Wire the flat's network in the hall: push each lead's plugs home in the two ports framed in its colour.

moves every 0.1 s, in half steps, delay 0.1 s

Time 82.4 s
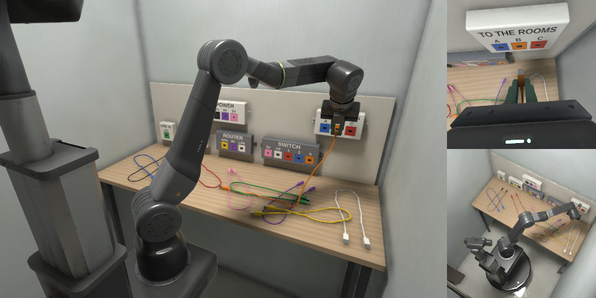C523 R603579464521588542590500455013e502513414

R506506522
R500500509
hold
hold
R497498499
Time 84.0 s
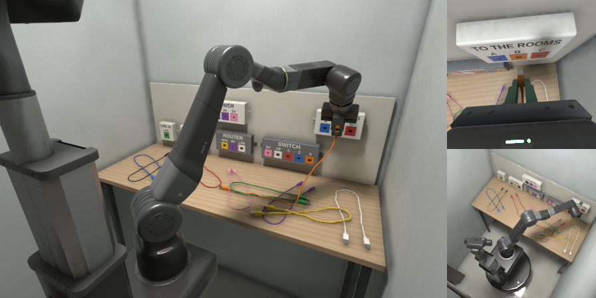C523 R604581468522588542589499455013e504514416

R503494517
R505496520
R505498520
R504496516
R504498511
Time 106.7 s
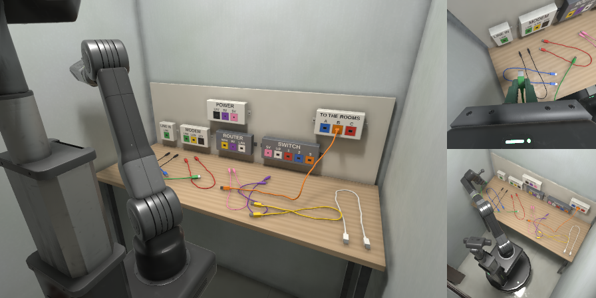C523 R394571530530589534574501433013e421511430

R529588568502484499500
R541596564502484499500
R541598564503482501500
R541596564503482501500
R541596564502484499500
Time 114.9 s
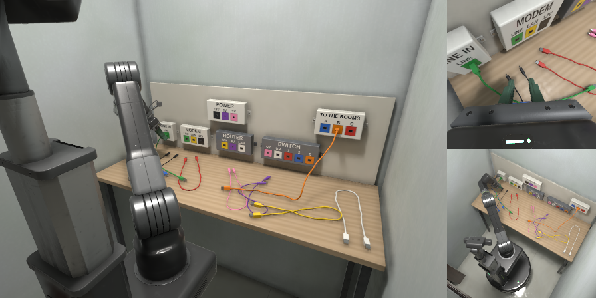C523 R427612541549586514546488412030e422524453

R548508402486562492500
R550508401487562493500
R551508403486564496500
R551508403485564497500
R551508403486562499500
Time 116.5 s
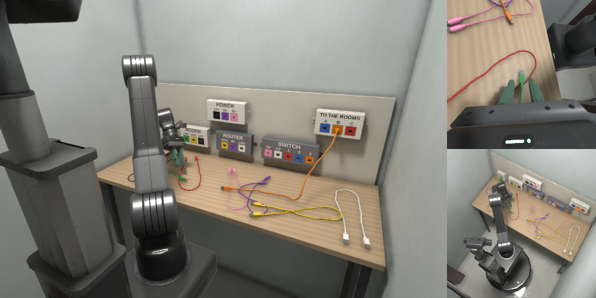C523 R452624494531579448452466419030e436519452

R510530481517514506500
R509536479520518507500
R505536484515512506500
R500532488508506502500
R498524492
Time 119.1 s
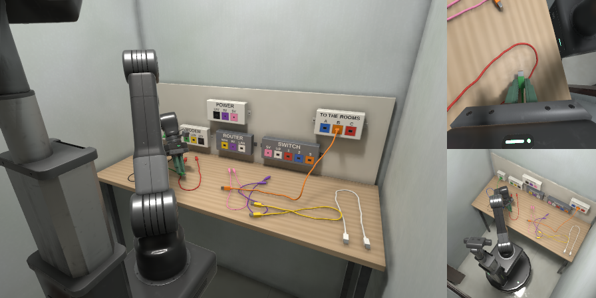C523 R451626491523588458445476420013e439514444

R466426517505458497500
R463432521507448496500
R465440527509446495500
R472462541510444497500
R483482555509442500500
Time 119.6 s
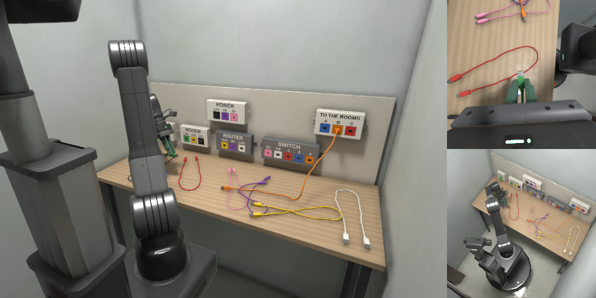C523 R442608498540589478484483403013e434509433

R491496565509442500500
R495506572510444501500
R498510574510444501500
R500510573510442501500
R500508573509442504500
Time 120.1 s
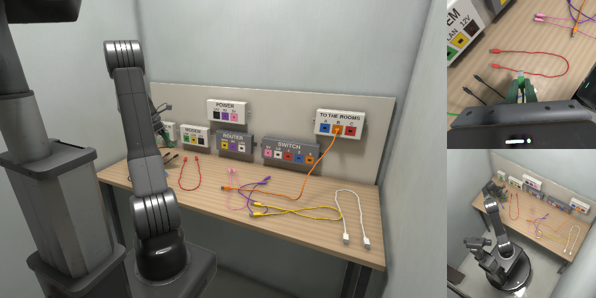C523 R439608518544589509538491408013e433510435

R498508574508442507500
R499510576508442507500
R502510577508444507500
R507514574507452508500
R512518571506462506500
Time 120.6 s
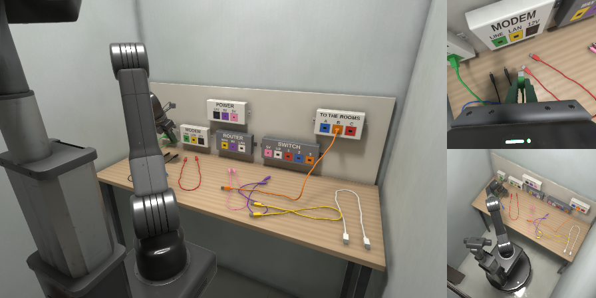C523 R439611539527590535580499441013e436512441

R518524561505476504500
R521524550
R519514533501498502500
R510504517500498500500
R505498504
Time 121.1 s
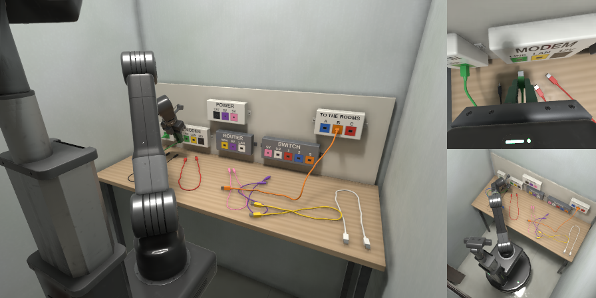C523 R443617553518590541589503454013e438518450

R502498499
hold
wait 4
R504498507
R508498514
R509498511
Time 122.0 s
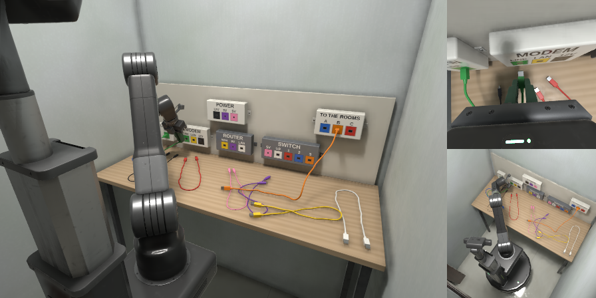C523 R444617555518589541589503454013e438519452

R505496509
R504498507
R505502504
R505504504
R506502506
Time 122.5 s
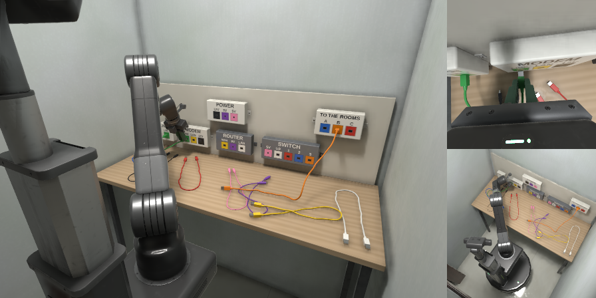C523 R446617558518590541589503454013e438520454

R507498508
R506496506
R507496508
R508496509
hold
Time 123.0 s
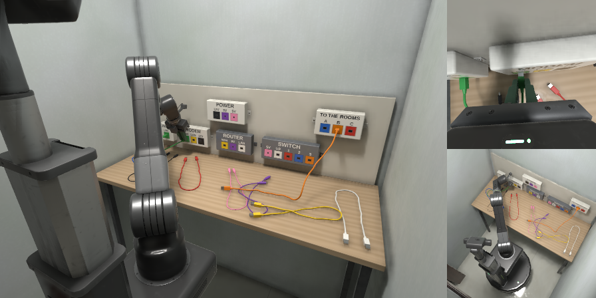C523 R446617559518590540589502454013e438521455

hold
hold
R508496514
R512496521
hold
R509498516
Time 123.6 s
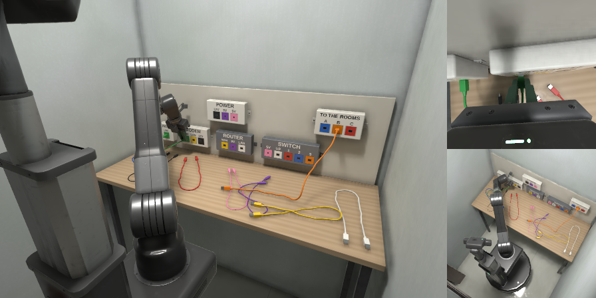C523 R447617561518590539589502454013e439522457

hold
hold
R510498513
R512496516
hold
R509498516
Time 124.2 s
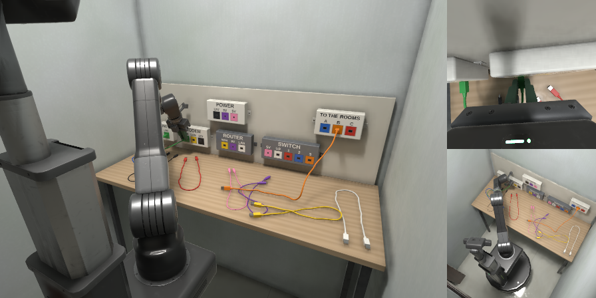C523 R447617561518591538589502454013e439523457

R504498507
R501498497
hold
R503496496
hold
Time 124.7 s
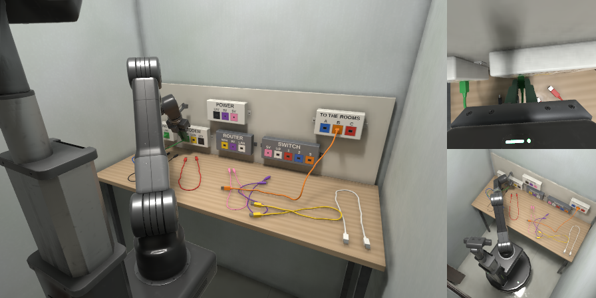C523 R447617561518590540589503454013e439522456

hold
R501496497502502499511
hold
R501496497
hold
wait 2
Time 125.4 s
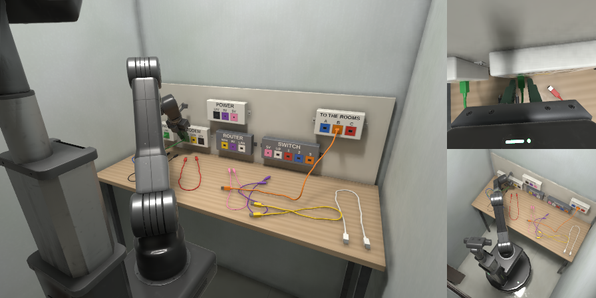C523 R447617561519589541589503454024e439521456

R496486489
R494474478500498500506
R496462461502492499500
R505462444502486499500
R528474427502470499500
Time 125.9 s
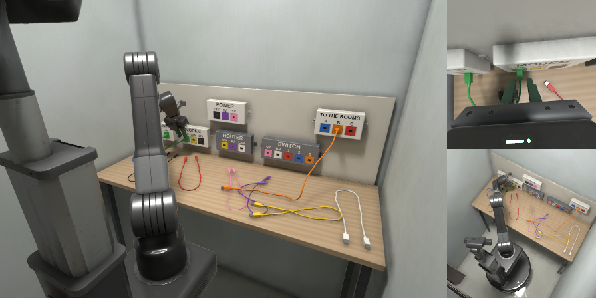C523 R446610553517589543591503459028e440515447

R551492416503456498500
R565502411504448500500
R566506410504444500500
R564506414503446498500
R561506417503450498500
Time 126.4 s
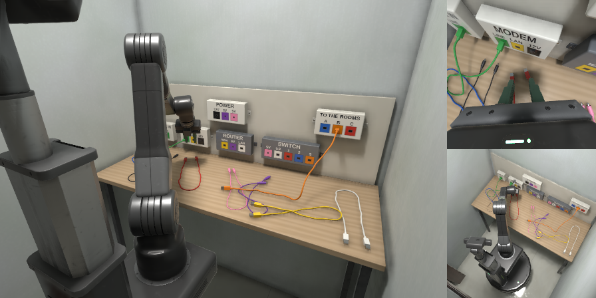C523 R463611529495587549600502506030e452504427

R561506420504450500500
R561506420504448500500
R560506418504446500500
R562506415503444501500
R567508412504440503500
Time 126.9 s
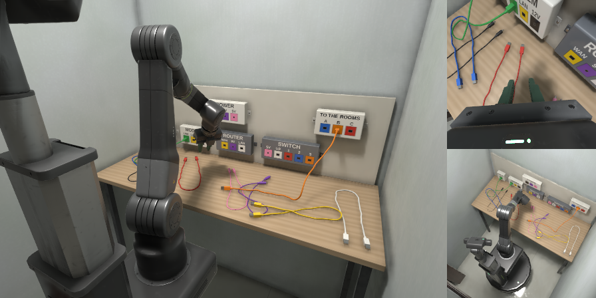C523 R480613506471584545585501553030e462502418

R569510411504440503500
R569508411504440503500
R566508410502440503500
R566510410502440503500
R566510410502440503500
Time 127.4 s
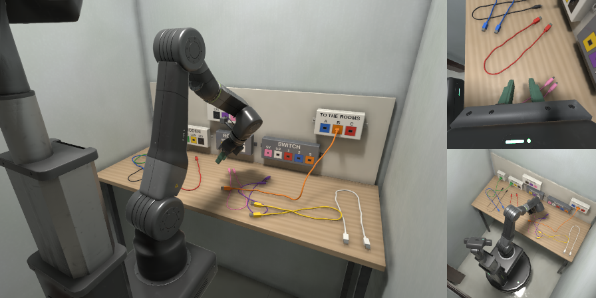C523 R499615482448581526543499590030e477505420

R558516419500444504500
R540528436499456503500
R520536459498470501500
R503536480
R494528494
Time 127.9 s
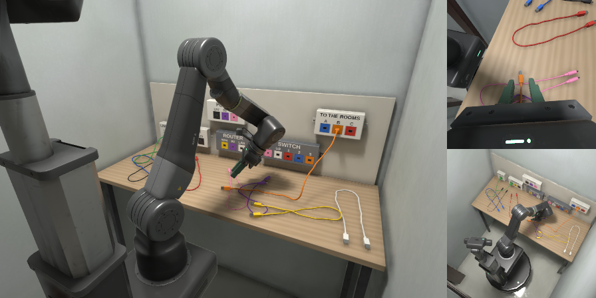C523 R508622467440579507511499599030e488510426

R495512498499498498500
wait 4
R497500499
hold
R497500499
hold
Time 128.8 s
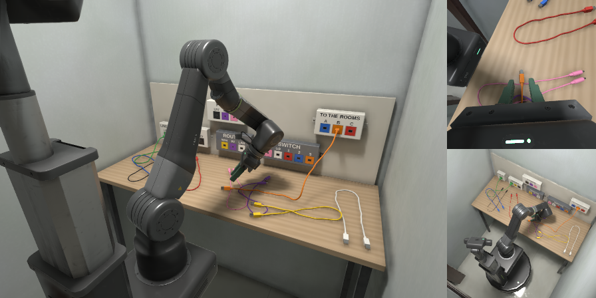C523 R507624467440580506510500600030e488511427

hold
R491508500499500503500
R483518503497500506500
R479530503495500507500
R476536502495500507500
R482536501
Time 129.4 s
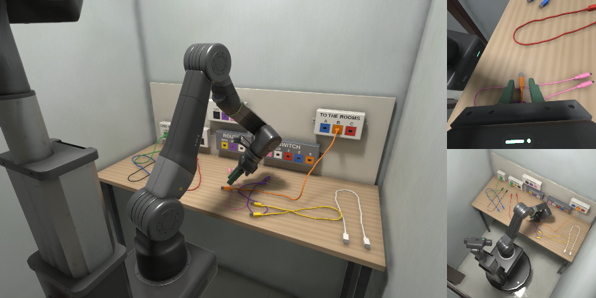C523 R503631468436577503510504599030e491514432

R490530499498500501500
R495522498
R497514499
R499506498
hold
